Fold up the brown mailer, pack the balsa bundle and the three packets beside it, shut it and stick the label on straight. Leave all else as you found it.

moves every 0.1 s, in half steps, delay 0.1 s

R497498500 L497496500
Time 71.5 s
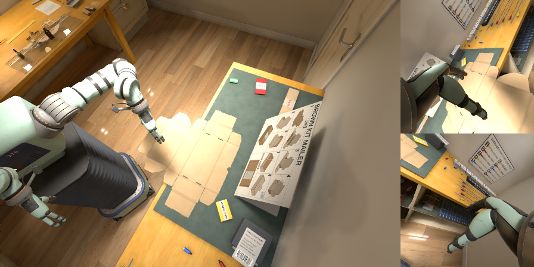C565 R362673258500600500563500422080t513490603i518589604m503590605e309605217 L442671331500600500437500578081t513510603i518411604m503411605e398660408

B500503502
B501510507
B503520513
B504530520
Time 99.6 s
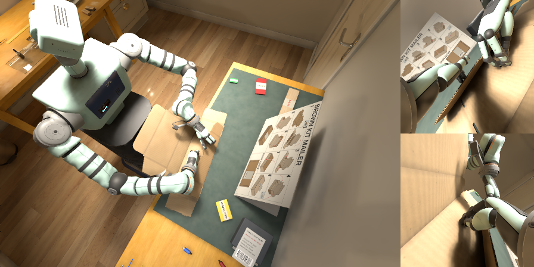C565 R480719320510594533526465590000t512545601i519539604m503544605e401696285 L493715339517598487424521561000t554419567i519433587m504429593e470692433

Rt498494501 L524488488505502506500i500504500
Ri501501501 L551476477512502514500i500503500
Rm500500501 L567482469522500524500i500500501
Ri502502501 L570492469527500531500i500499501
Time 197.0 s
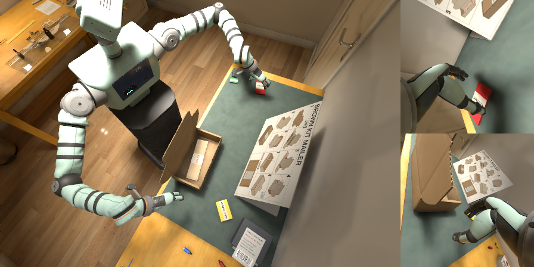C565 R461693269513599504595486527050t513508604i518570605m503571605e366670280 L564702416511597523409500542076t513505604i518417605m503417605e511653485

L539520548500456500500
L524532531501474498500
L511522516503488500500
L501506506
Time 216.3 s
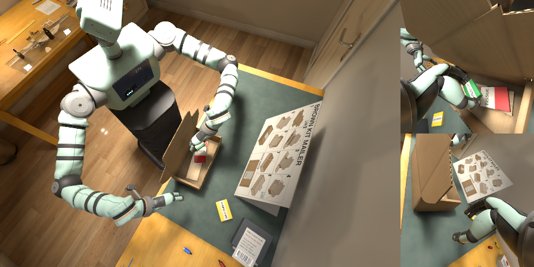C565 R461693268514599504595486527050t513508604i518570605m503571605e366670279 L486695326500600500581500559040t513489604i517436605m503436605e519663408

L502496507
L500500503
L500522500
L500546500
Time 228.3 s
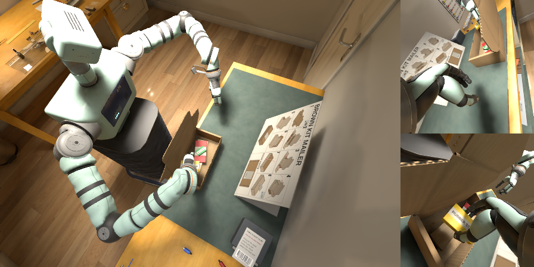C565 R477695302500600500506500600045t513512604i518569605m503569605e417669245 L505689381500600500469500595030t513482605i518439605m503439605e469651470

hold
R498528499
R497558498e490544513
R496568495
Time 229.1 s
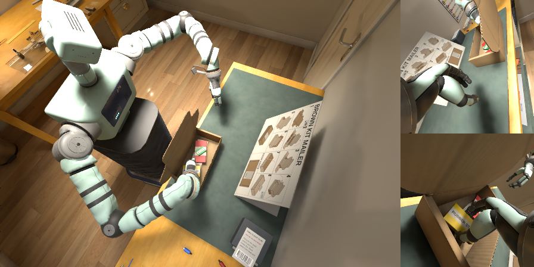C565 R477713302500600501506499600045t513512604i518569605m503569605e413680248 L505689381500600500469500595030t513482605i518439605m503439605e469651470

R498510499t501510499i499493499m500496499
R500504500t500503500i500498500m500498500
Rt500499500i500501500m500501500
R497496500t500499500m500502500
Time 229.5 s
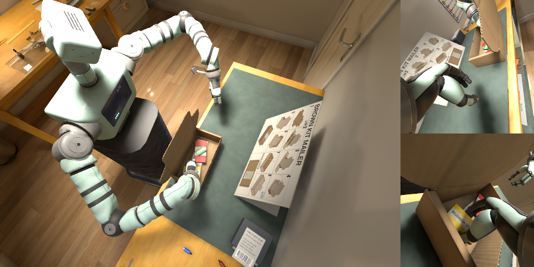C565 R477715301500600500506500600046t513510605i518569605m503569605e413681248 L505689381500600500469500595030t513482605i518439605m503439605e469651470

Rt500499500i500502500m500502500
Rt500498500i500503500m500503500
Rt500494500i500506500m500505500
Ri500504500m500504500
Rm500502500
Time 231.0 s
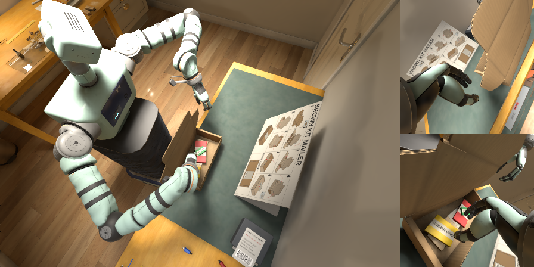C565 R480692304498600498522503598036t513515605i518563605m503563605e419665244 L488674362499600501426498568028t513481605i518440605m503440605e482634449

R482442468494558508500t500501500i500497500m500498500
R472444455494562508500t500504500i500495500m500495500
R465444447493562509500t500504500 L498498503
R463448446494562511500m500499500
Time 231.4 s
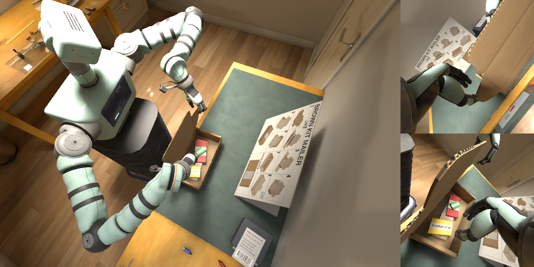C565 R475679296491599494562510578032t513516604i518560605m503561605e408651237 L485672359498600501421498561028t513481605i518440605m503440605e482632446

R461456452494562511500t501509499i500495499m500498500
R458464462494560511500t500499500i500499500m501500500
R455474473497560510500t500503500i500497500m500498500
R453488486500562513500t500497500i500503500m500501500
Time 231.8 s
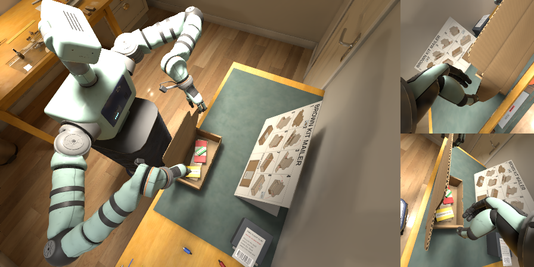C565 R467671286481598497590519540025t513521604i518557605m504559605e396637233 L485672359498600501421498561028t513481605i518440605m503440605e482632446

R450500496500562513500t500499500i500502500
R449504503501560511500m500501500
R454506507501556511500
R471504505501536508500
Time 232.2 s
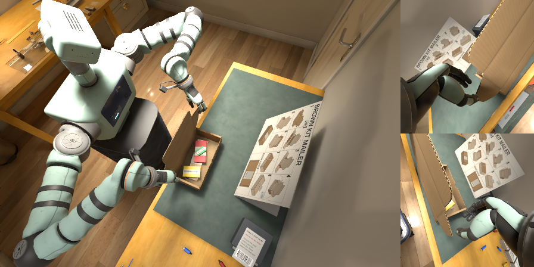C565 R457671285474596507597526501027t513520604i518559605m504560605e389631233 L485672359498600501421498561028t513481605i518440605m503440605e482632446

R490500503500512503500
hold
hold
hold
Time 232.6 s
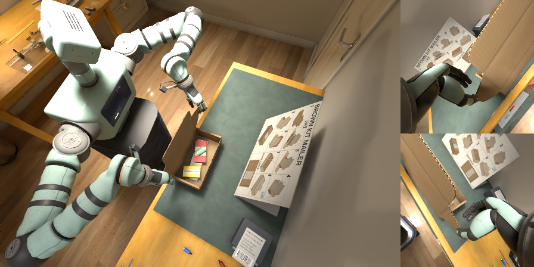C565 R453672285473595512595529485027t513520604i518559605m504560605e388629233 L485672359498600501421498561028t513481605i518440605m503440605e482632446

hold
R498496503 L497496500
R498496503
L497498500
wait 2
R498514503500500497500t500501500i500498500m500498500 L498514503t500497500i500502500m500503500
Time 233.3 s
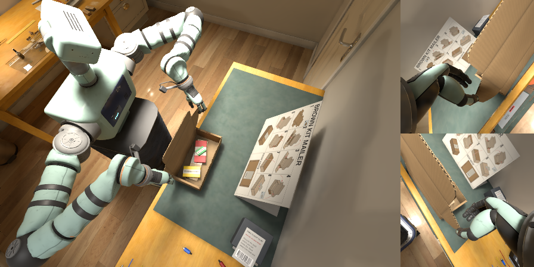C565 R453672286473595512595529486027t513520604i518559605m504560605e388629233 L484672359498600501421498561028t513481605i518440605m503440605e482632446

R498530503498498493500t500504500i500496500m500495500 L498530503t500495500i500505500m500505500
R497536500498498493500i500496500 L499536502500502500500
R497534500498498493500i500496500m500495500 L500534500t500494498i500503499m500501499
R498518503t500503500i500496500m500495500 L499520502500502500500t500499500i500502500m500502500
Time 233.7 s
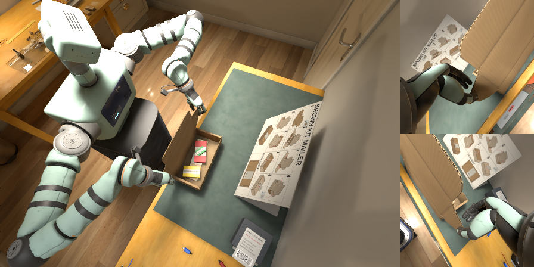C565 R453679286476597511596525486020t513523604i518556605m504556605e386632233 L485679359498600501421498562020t513477605i518445605m503445605e483638446

Ri500496500m500495500 Lt500497500i500504500m500504500
Rt500503500i500496500m500495500 Li500503501
R499498502i500495500m500495500 Lt500496500i500504500m500505500
Rt500503500i500495500m500495500 Lt500496500i500505500m500505500
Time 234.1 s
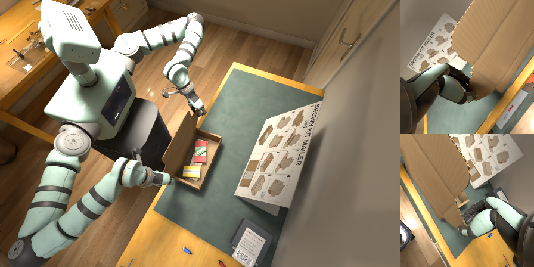C565 R453680286477597510596524487012t513525604i518551605m504550605e386632233 L484680359498600501422498562013t513474604i518448605m504448605e483638446

Rt500503500i500495500m500495500 Lt500496500i500506500
Rt500503501i500495500m500495500 Lt500496500i500505500m500505500
Rt500503501i500495500m500496500 Lt500496500i500506500m500505500
Rt499504500i500496500 Lt500495500i500505500m500505500
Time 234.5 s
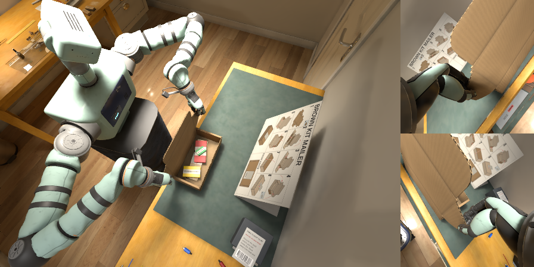C565 R453680286477597510596524487004t513528605i518545606m504544605e386632233 L485680359498600501422498562003t513470605i518454606m503454605e483638446

Rt499504500i500499500 Lt500494498i500505498m500501499
Rt501511496i499493496m500497498 Lt501484493i499511494m500503497
Rt502520491i498486493m500494496 Lt503475488i498516491m500505496
Rt503527487i498481490m501492495 Lt503475487i498517490
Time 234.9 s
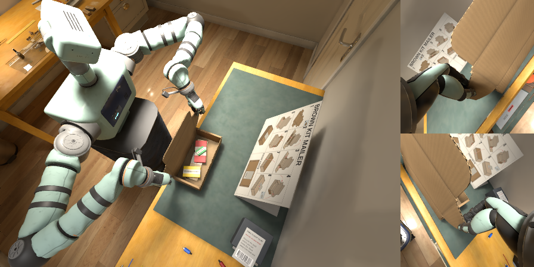C565 R453680286477597510596524487000t513530605i518544606m504542605e386632233 L485680359498600501422498562000t513468604i518456606m503457604e483638446

Rt503525488m501493496 Lt502476488i498518490m501506497
Li497518491
Ri499484492
hold
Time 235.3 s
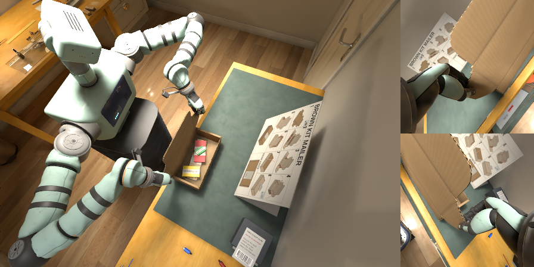C565 R453680286478597510596524487000t514531604i518542605m505541604e386632233 L485680359498600501422498562000t514466604i518456605m504458603e483638446

hold
R507496501501480493500 L508496493500520500500
R517496501503460487500 L514496485498540499500
R520498503504454485500 L515498484497548500500e497540510
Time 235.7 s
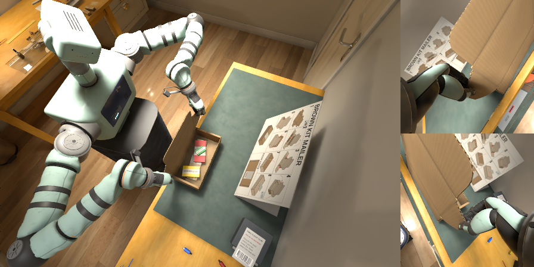C565 R455680285481598508598519501000t514531604i518542605m505540604e384633232 L486680357498600501432498573000t513467604i518456605m504458603e483641448

R522498504504454485500 L515498481499550502500e500538503
R521496506503454487500 L512498479497548500500
R521496509501454486500 L509498479497548500500
R519498512501452486500 L506498477499548502500
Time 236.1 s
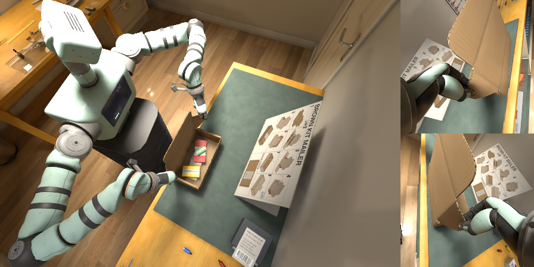C565 R461680286489599504593509536000t513531604i518542605m505541604e384636232 L490681353498600501463498593000t512467604i518457605m504457604e483648447

R519498515500452487500 L504496475497548500500t505475488i498516492
R516498518499454489500e533542500 L500496477497548500500
R515496519500452490500e534542501 L497498478498548499500
R513496523502452494500 L494498475498548499500i498514493m500509496
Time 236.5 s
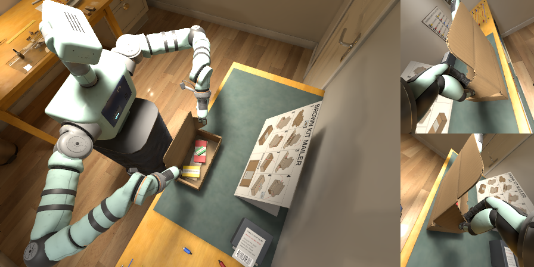C565 R465680289497600501574502567000t513532604i518541605m505542605e389644232 L490681348498600501499499600000t512467604i518459605m505456604e485652441

R512498524501452498500 L493496477499546502500
R514502518504458505500t504525488i498486493m499490495 L497500478501540508500
R520504510507468511500 L506506479505530514500
R530514501511484521500 L522516482509514525500t507474487i499513493m498510494
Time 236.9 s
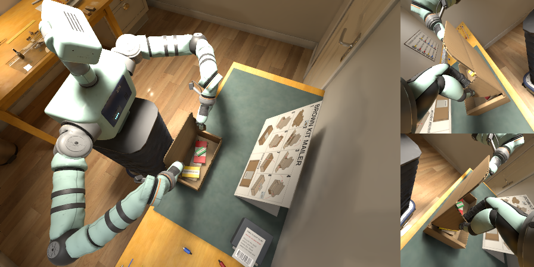C565 R468681292493600503550501586000t512532604i518541605m507542605e400650234 L490681343493600503529499596000t511468604i517459604m506456605e486654432

R537524488514500534500m497489493 L536526483514500534500
R538532481515506539500 L539534485517494536500
R535536481515508539500 L537540488519492535500t508474487i499511494m501509495
R529540482510514539500 L533544493521486532500
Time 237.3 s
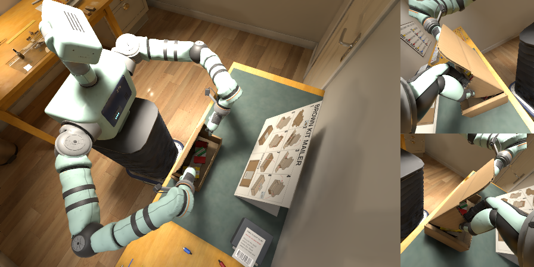C565 R476688289466593515551505586000t512532604i518540605m505543605e412655239 L498688340466593515528495596000t511468604i517460604m502456604e487655419

R522538482506518535500t506525488i498487494 L528542499522482527500
R511522489501512521500 L516526502513486515500
L503510502
hold
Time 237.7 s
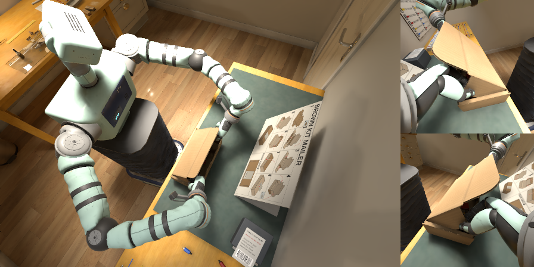C565 R479694286452585521557512581000t512532604i517541605m505543605e417656241 L502693339452585520520489597000t511467604i516459604m501455605e487656412

hold
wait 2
R500496503
Lt508475488m503511494
Rt507525488i499487493m499487493
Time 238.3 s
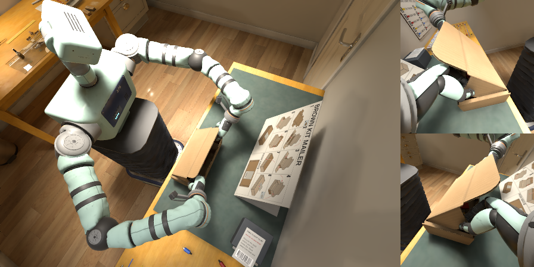C565 R479694286452585521557512581000t512532604i517541605m505543605e417656241 L502693339453586520520489597000t511467604i516459604m501455605e487656412

hold
Lm499512493
hold
Rt504513495i500493497m500494496
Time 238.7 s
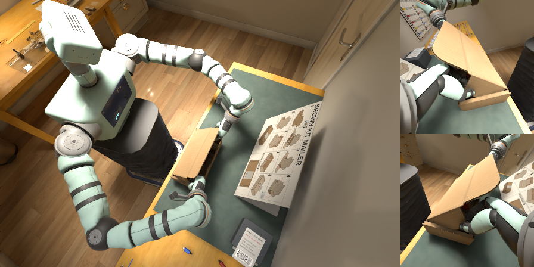C565 R479694286452585521557512581000t512532604i517541605m504543606e417656241 L502693339453586520520488597000t512467604i516458604m508456604e487656412

Rt501500500i501500500m501500500 Lm497513492
Rt500499500i500501500m500501500
Rt500499500i500502500m500501500
Rt500499500i500502500m500502500 Lm500512493
Rt501498500i500503500m501503500
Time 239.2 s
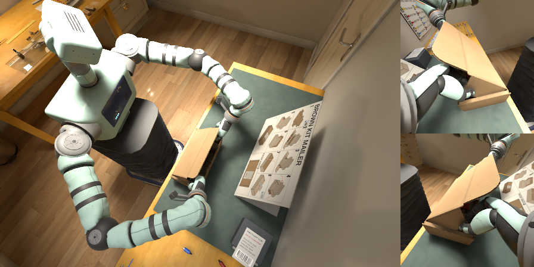C565 R479694286452586521557512581002t512529604i517543605m504545606e417656241 L502693339453586520520488597000t512467604i516458604m503456605e487656412

Rt501494499i500508500m501508499
Rt501495500i500508500m500507499
Rt500498500
Rt500501500
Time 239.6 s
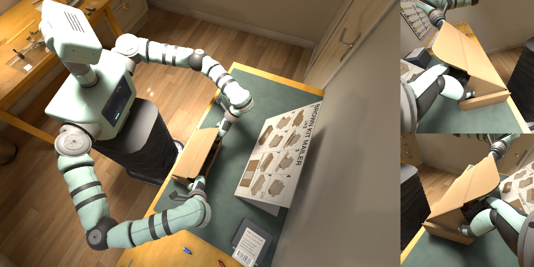C565 R479694286452586521557512581014t513524604i517550605m504552605e417656241 L502693339453586520520488597000t512467604i516458604m504455605e487656412

Rt500502500i500502500
hold
R505488496498502499500t500499500i501502500
R518470486498504496500t500499500 Lt509475488i500512495m500513492
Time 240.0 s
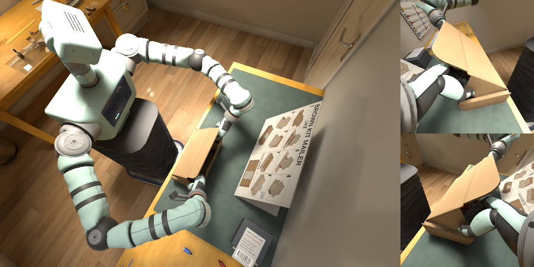C565 R480693286453586520557512581014t513526604i517553605m504553605e417656242 L502693339453586520520488597000t512467604i516458604m504456605e487656412

R512464471492504484500
R490474454485504468500
R469480448484502459500t500504500i500497500m499495500
R458476457486500456500
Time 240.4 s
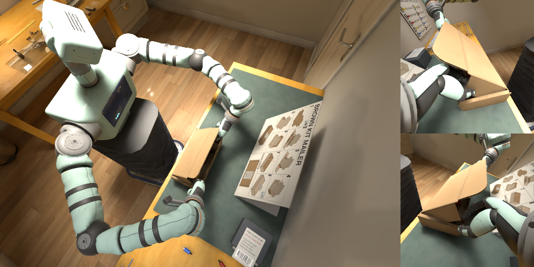C565 R479688276473595513562507578014t513526604i518553605m504552605e407652237 L502693339453586520520489597000t513467604i518459605m504455605e487656412

R452464483493498457500t500504500i500497500m500495500
R448446515506496459500t500504500i500497500m500495500
R449440536515496464500t500504500i500497500m500495500 Li498510495
R456444547517496468500t500504500i500496500m500495500
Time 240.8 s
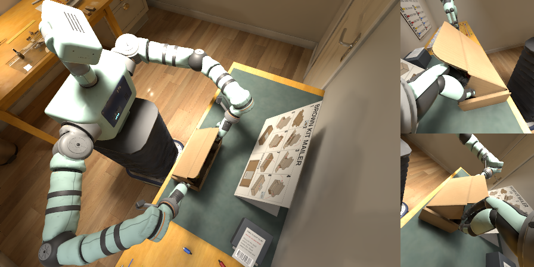C565 R470678277504599515559485579004t513531604i518549605m503545605e386647231 L502693339453586520520489597000t513467604i518459605m503456605e487656412

R479458557514496475500t500504500i500496500m500496500
R510480569t500504500i500496500
R534496577504498498500t500504500i500496500
R545502578i500496500
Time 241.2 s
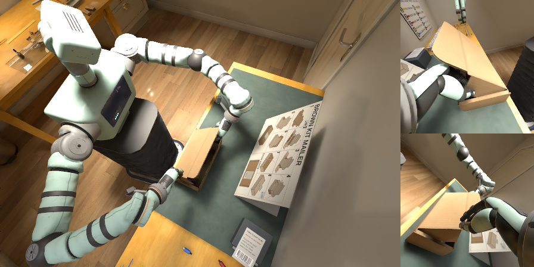C565 R471673291515597521555474579000t513535604i518545605m503542605e389649232 L502693339453586520520489597000t512467604i517458605m503456605e487656412

R536502564t500506498i499496499m500498499
R515500532t502515494i499490496m501495497
R501498508t502518493i499489495m501494497
Rt501508497i499495498m500497499
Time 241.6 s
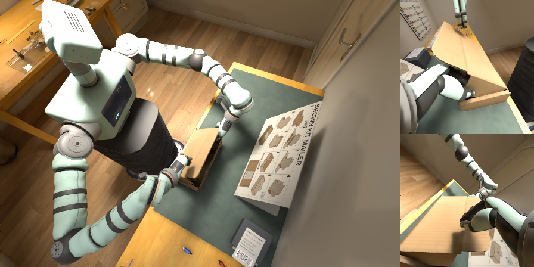C565 R475673299515597521555474579000t513538604i519543605m504541605e397652233 L502693339453586520520489597000t512467604i517458605m503455605e487656412

Rt500501499i498499499m499500500
Ri498499499 L498498503500500500500
hold
hold
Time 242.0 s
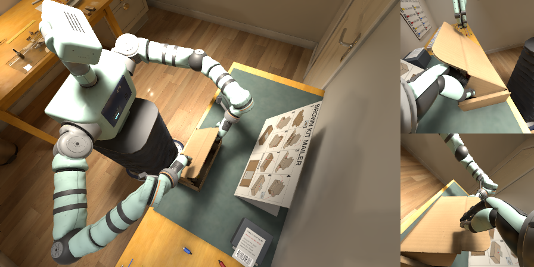C565 R476673299515596522555474579000t512537604i518544605m503541605e397652233 L502693339452586520521489597000t512467604i516458605m503456605e487656412

Rm501499499
L498496503500500500500
Rm501499500
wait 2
R509514525 Lt507482492i500508497m501510494
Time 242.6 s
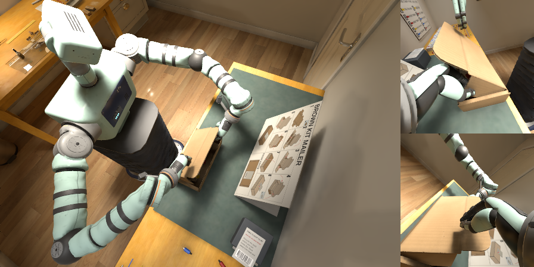C565 R476673299515596522555474579000t512536604i518544605m504541605e397652233 L502693339452585520521489597000t512467604i516458605m503456605e487656411

R518530542 Lt502495498i500502499m500503498
R514534534 Lt500501500i500499500m500499500
R507532521 Lt500501500i500499500m498499500
R500518510 Lt500502500i500498500m499498500
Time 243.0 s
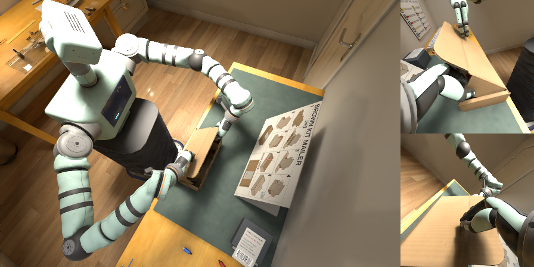C565 R479680305515597522555474579000t512536604i518544605m504540605e403657235 L502693339452585520521489597001t512469604i517457605m504454605e487656412

Ri500498500 L500496500t500502500i500498500m500498500
L517488491501500498500t501506500i500492500m500494500
L531480486502502494500i500492500m500494500e492488448
Ri500498499 L532480505495502484500t501503500i501493500e499498492
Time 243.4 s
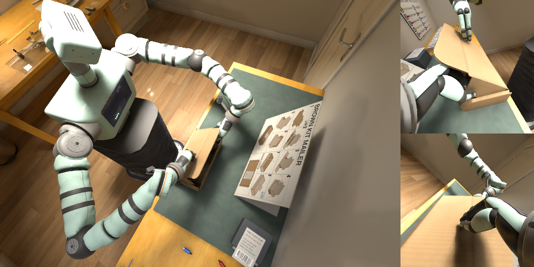C565 R478681306515596522555474579000t513536604i518544606m504540604e403657235 L505692338453586521521488597009t512473604i517452605m504450605e486654406

R500500500 L528484532487502472500e507504549
L528488555481500462500
R498502503 L518492565479498458500t500503500i500496500m500497500
R494522495 L481496554471484465500t500509500i500491500m500491500
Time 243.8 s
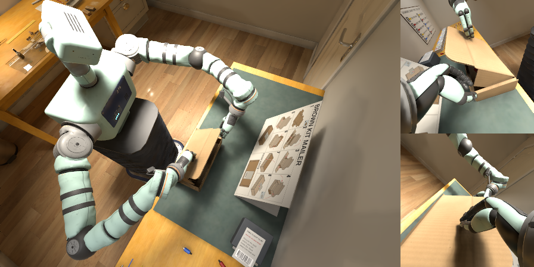C565 R479682306515596522555474579000t513536604i518544605m504540605e402658235 L512689345475596512519493598016t513475604i518447605m503447605e487657424

R493544487 L443498534463472473500t500514500i500486500m500486500
R501554486 L425498525459468478500t500514500i500486500m500486500
R508558486 L427498522461470482500t500510500
R513560490 L455498513475482490500
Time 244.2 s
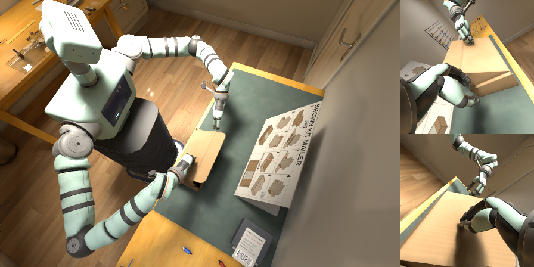C565 R479691304515596522555473579000t513536604i518544605m504541605e400664236 L501689352498598482499518598044t513488604i518432605m503432605e477668452

R513554493 L483500502
R509534495 L497500498499500502500
hold
Rt501511496i499492497m500497498
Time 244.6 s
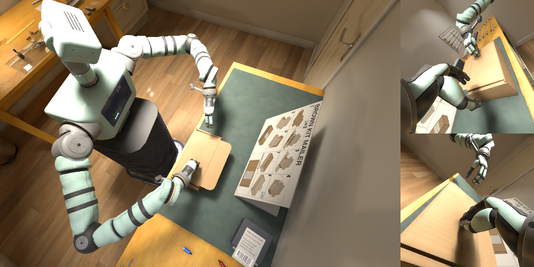C565 R481700302515596522555474579000t513537604i518545605m504541605e400668237 L498689353502597474495526597050t513492604i518430605m503430605e476669454

Rt502520490i498485493m500493496
Rt503524488i498483491m500492495 L492500497497500500500
L470508474490496497500
Ri497486492 L444514449482492491500
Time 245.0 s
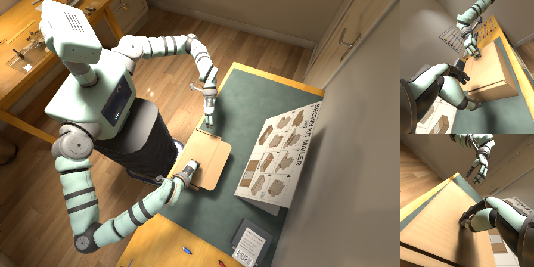C565 R481701302515597522555474579000t512542602i519542604m502539604e400668237 L496690351502596473495527596050t513492604i518430605m503430605e475672453

Rt504517490i498487493 L431516439477490490500e481570470
L427516438477492490500e472586458
Rm502494497 L430516437477492490500
Ri499486493 L431518439476490489500
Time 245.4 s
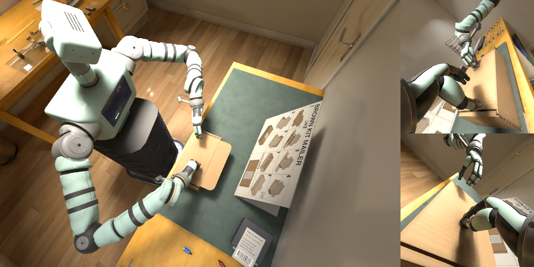C565 R481700302515597522555474579000t511544601i517541604m502539604e400668237 L482694337511590458491543590050t513492604i518430605m503430605e469689444

Rt504513493i499488494m502495497 L431518439476490489500
Rt502505497i500494498m501497499 L436518442477492490500
Rt500497500i500500501m500499500 L454524454483494492500
Rt499494501i500502502m499501501 L473530469488496496500
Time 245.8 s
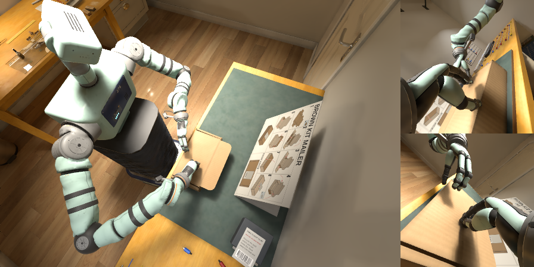C565 R481700302515596522555474579000t512544601i519542604m504540604e400668237 L468698323520581444489558580050t513492604i518430605m503430605e455708432

L492534484494498498500
R504494501 L504534495
R531474496t499496501 L508528499
R560454491t498496500 L507522501
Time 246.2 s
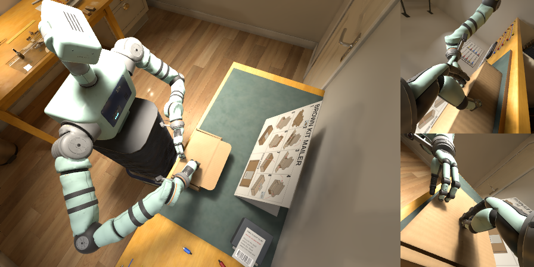C565 R482699302515597522555474579000t512541601i520544606m503539604e403668238 L467706320522578442489561578050t513492604i518430605m503430605e451711432

R582462498i501500500 L503514502
R595482508 Lm500502501
R588498510i500501500
R568508507 Lm500505501
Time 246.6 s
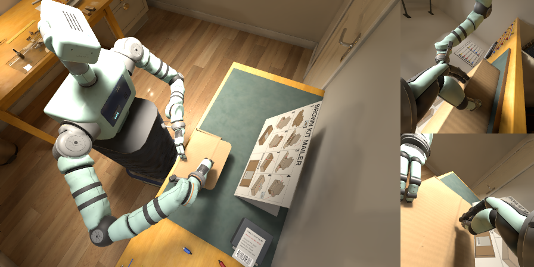C565 R501694302514597522555474579000t512540600i520544606m503539604e419668246 L468707320523577441489563577053t513492604i518427605m504426604e450711433

R537522501 Li500504500
R513534500 Li500504501m500506502
R501540498
R498540499t498497500 Li500505501m500507501
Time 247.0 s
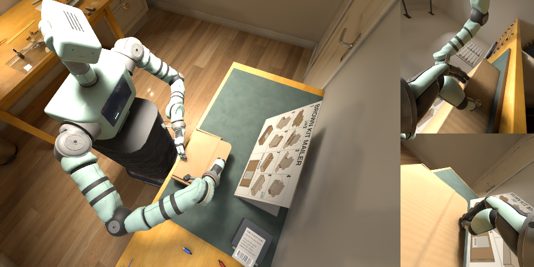C565 R508700303514597522555474579000t512539601i520543606m503538604e423672250 L468707320523577440489563577053t513492604i518427605m504427605e450711433

R492538504
R485536506i501502500 Li500505500
R486528505 Lm500507500
R493514502t498497501i501503501 Li500505500
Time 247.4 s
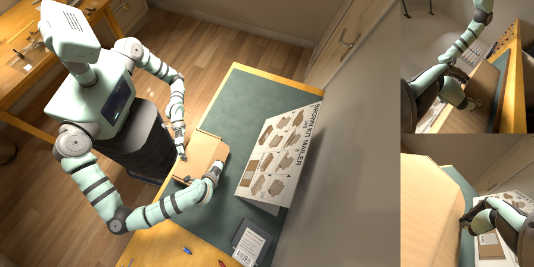C565 R506707303515596522555473579000t512539600i520543606m503538604e421675250 L468707320523577440489563577052t513492604i518428606m504428606e450711433

hold
Lm499508499
R499510502498498503500 Li500506499
R503526500499492512500t497497501i501501500
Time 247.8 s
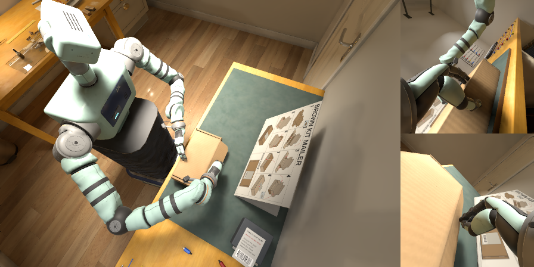C565 R506707303515596522555474579000t513539600i520544606m503538604e421675250 L468707320523577440489563577051t513492604i518429606m503428606e450711433

R508544499500486520500 Lm500508499
R508554499500484523500 L503504500
R506554499500484523500 L503502500
R503526500504488524500 L502502501m500508500
